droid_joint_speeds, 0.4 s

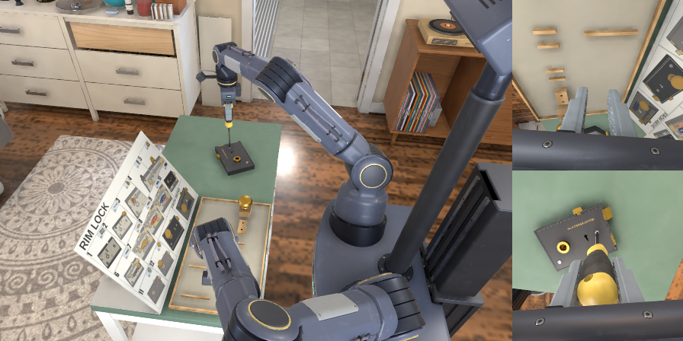R joints -4 51 -73 64 36 77 112, 501 -505 182, 0 0 -100, 23 -97 0, 33. L joints 22 49 50 111 -57 34 -33, 452 3 116, 16 -49 -86, 98 -2 19, 22. Torso joints 565. Base. Camera 290 564 948, 7 -72 -69, -99 -12 3

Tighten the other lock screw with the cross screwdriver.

[0.01, -0.09, 0.13, -0.01, -0.15, -0.01, -0.59, 1.00, 0.00, 0.00, 0.00, 0.00, 0.00, 0.00, 0.00, 0.80, 0.000, 0.000, 0.000, 0.000]
